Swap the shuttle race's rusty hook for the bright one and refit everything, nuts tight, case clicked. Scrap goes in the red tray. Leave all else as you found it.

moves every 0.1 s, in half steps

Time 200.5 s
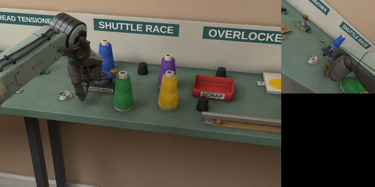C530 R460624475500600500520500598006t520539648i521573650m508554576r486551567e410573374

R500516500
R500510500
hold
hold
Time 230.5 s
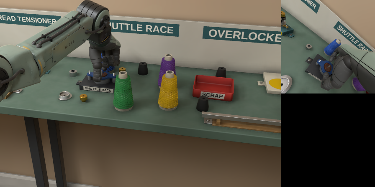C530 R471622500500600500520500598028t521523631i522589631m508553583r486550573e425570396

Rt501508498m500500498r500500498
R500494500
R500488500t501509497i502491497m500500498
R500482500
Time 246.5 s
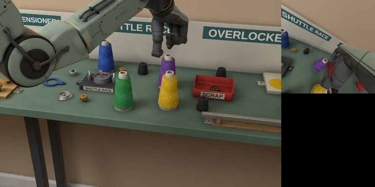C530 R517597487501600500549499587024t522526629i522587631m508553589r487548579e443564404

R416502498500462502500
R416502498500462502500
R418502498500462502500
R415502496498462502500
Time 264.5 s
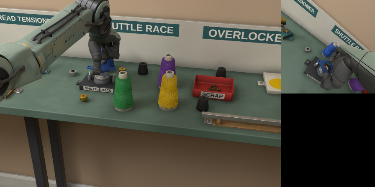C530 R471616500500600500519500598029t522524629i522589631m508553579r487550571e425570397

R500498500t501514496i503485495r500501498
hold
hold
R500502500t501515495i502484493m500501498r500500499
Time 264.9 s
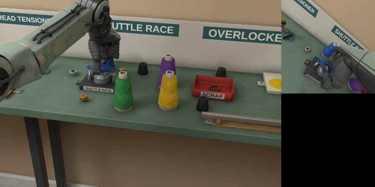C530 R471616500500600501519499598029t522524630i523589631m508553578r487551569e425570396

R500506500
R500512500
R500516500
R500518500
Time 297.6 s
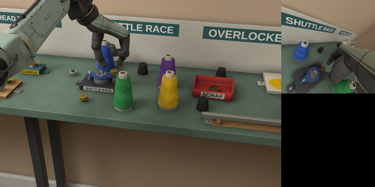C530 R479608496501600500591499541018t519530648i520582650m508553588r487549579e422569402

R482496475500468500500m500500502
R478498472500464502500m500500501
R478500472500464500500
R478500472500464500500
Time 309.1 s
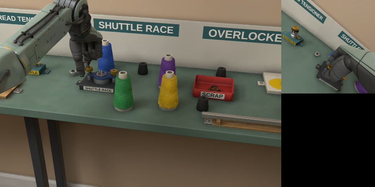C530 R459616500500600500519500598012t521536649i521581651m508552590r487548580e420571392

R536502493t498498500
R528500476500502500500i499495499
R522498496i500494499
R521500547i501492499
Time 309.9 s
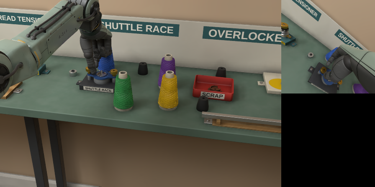C530 R464616505500600500520500598013t514533648i521577650m508552590r487548580e424570399

R466498504t506501500
R474500522t509504500
R478500504t509508499
R475500454t506513498
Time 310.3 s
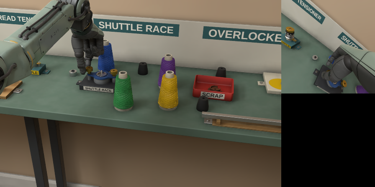C530 R458616506500600500520500598016t522530649i521577650m508552590r487548580e422570397

R486500441t502509499
R508498475t498500500
R524500504t496497500
R535502508i499499500
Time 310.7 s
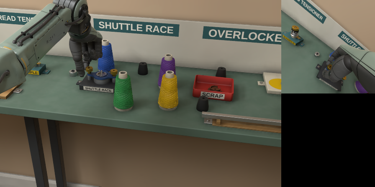C530 R458616500500600501519500598011t521535648i521580650m508552590r487548580e420571392

R538500493
R528500474
R522500494i500495499
R521500547i500493499
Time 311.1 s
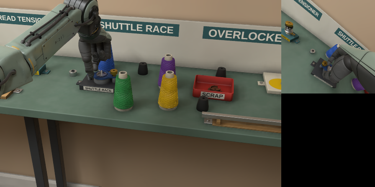C530 R465616499499600501520500598012t520535648i520578650m508552590r487548580e422571393

R512500561
R494502525i500499500
R475500494t501501501i500501500
R465496490
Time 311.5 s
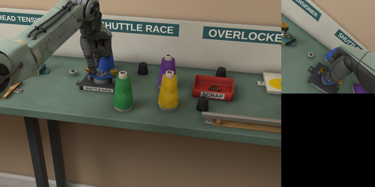C530 R464616505500600500520500598013t514532649i521577650m508552590r487548580e424570399

R466500502t506501501
R473502520t509505500i500501500
R484502525t509508499
R493500517t506512498
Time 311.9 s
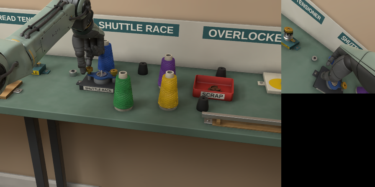C530 R458616508500600500520500598015t524530650i521577650m508552590r487548580e422570399

Rt501512498
Rt499507498
Rt497504499
R494500478t496502499
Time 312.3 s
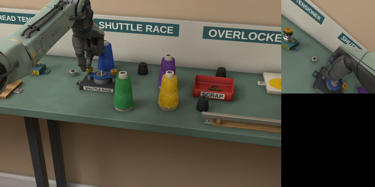C530 R458616508500600500520500598007t525539648i521578650m508552590r487548580e422570399

R484500439t495500500
R487500435t495497500
R506498475t497495501
R525500506t499496501
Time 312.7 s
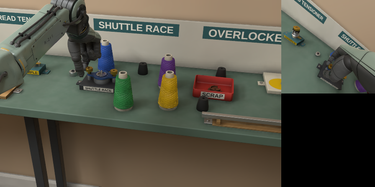C530 R457616499499600501519499598010t519537648i522579650m508552590r487548580e419572391

R535502510t500497501
R538500495i498497499
R526500476
R520498497i500494499
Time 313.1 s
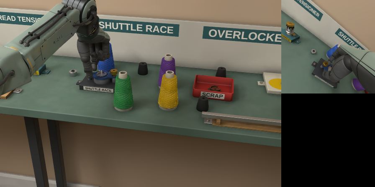C530 R464616498499600500520500598013t519535649i520582651m508552590r487548580e421571392

R521500547i500493499
R514500559
R494502525i500501500
R475500494t501500500
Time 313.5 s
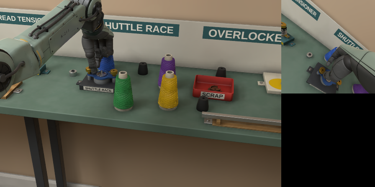C530 R465616505500600500520500598011t516534649i521577650m508552590r487548580e424569399

R465498490
R464500505t506500500
R472500522t508503500
R478500504t508507499
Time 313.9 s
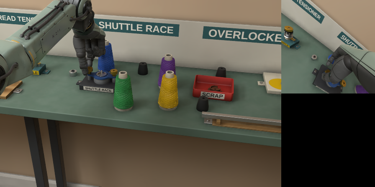C530 R459616506500600500520500598019t520527650i521577650m508552590r487548580e422570398

R477500456t505512498
R486500441
R506498475t498501500
R524500504t497498501
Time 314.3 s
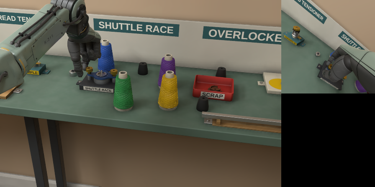C530 R457616499499600501519499598010t521536648i521579650m508552590r487548580e419572391

R535502508
R538500495
R528500476i499496500
R524498494i499494499
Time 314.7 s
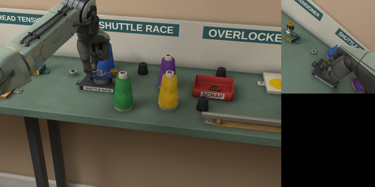C530 R464616498499600500520500598014t520534649i520582651m508552590r487548580e421571393

R521500547
R512500561i500496499
R492502525i500501500
R475500494
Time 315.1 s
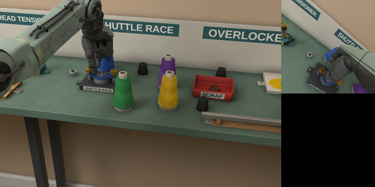C530 R465616505500600500520500598012t515534649i521577650m508552590r487548580e424569399

R467498490
R466500504t506501500
R472500522t508504499
R476500504t509508499
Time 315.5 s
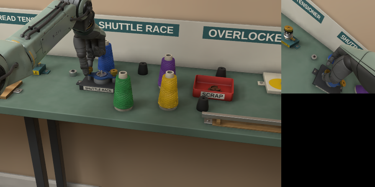C530 R459616506500600500520500598020t518525650i521577650m508552590r487548580e422570398

R475500456t508513498
R486500441t503509498
R506498475t498501500
R524498504t497498501
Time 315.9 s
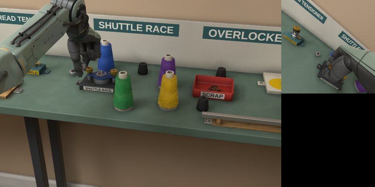C530 R457616499499600501519499598009t522537648i521578650m508552590r487548580e419572391

R535502508t496497501
R540500495t498498500
R536500475i498499500
R524500476t500498500i499497499
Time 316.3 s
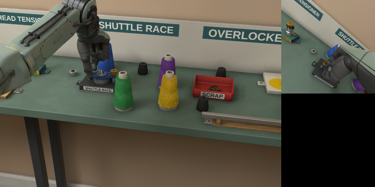C530 R464616497499600500520500598014t519534648i520582651m508552590r487548580e421571393

R516500497t500498500
R507500518
R496500526
R486500523i500501500
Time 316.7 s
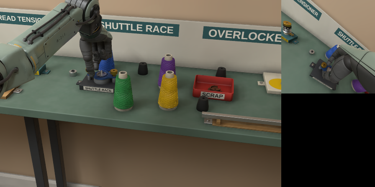C530 R465616501500600500520500598014t519533649i520579650m508552590r487548580e422571395

R477500514
R476500506
hold
R498500500
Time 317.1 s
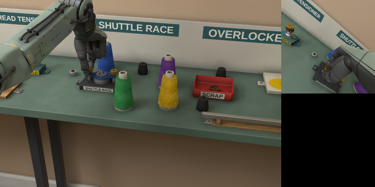C530 R461616502500600500520500598014t519533649i520580650m508552590r487548580e421571395

hold
hold
hold
hold
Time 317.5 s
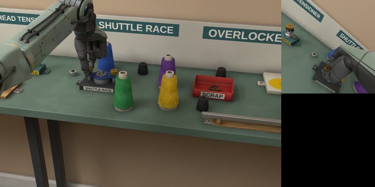C530 R461616502500600500520500598014t519533649i520580650m508552590r487548580e421571395

Rt500503500i500497500
R502500500t500505500i500495500
hold
Rt500504500i501495500
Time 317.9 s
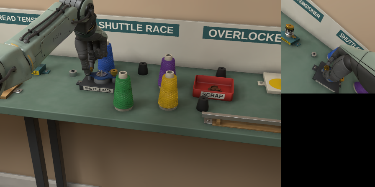C530 R461616502500600500520500598008t520536649i521575650m508552590r487548580e422571395

Rt500504499i500496499
Rt502520493i503481493m500500497r500500498
Rt504534486i506467485m500499496r500500496
Rt504536485i507466484
R500498500500512500500t504536484i507465483m500500496r500500496
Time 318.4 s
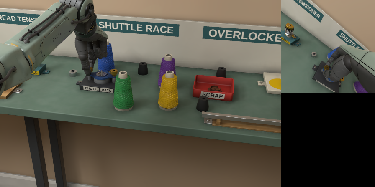C530 R461616502500600500520500598004t520539648i521573649m508552586r487548576e421571395

R500500500500536500500m500500496r500500497
R500500500500552500500t504534486i506468485m500500496r500500497
R500498500500556498500t505530488i506471487m500500496r500501497
R500500500500556498500t507528490i505473489m500500496r500501497
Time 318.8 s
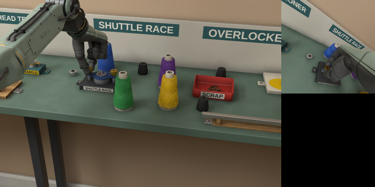C530 R461616502500600500552500585004t515539648i521572649m508552581r487549572e419571394

R502500500500558500500t508525491i504476491m500500496r500501497
R502498500500560500500t509523492i504479492m500501497r500501497
R502500500498564500500t510521493i503481493m500501498
R502500500498566500500t510520494i503482494m500502498r500501498
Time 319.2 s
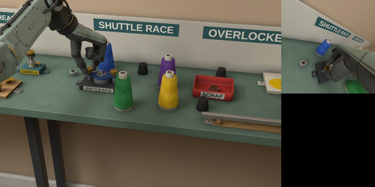C530 R461616502500600501581500559004t514539648i522572649m508553577r487550569e417570399

R500498500500552498500i501483494r500502499
R500498500500524498500t511520494
Rt512520494
hold
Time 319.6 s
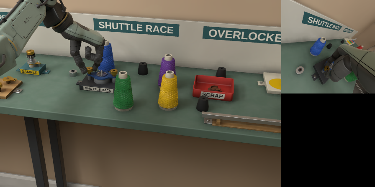C530 R461616502501600500595499532006t515538648i522572649m508554575r487552567e417569404

hold
Rt504510498i501492498
Rt498500500i500501500
R498500504500500502500t498500500
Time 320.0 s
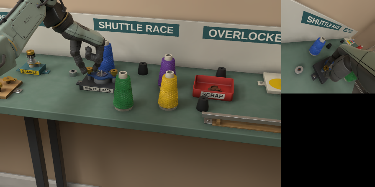C530 R462616501501600500595499532007t516537648i521572650m508554575r487552567e417569404

Rt499500500i500501500
R498500502t500499500
Ri500501500
Rt501495500i499505500m500500501r500500501
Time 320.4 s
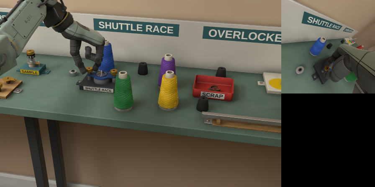C530 R461616502500600500595500532010t514535648i521575650m508554575r487552567e417569404

Rt503493500i499508500m500500502r500498505
Rt504495500i499506500m500498508r500499506
Rm500496508r500499506
Rt502500500m499499508r500499506
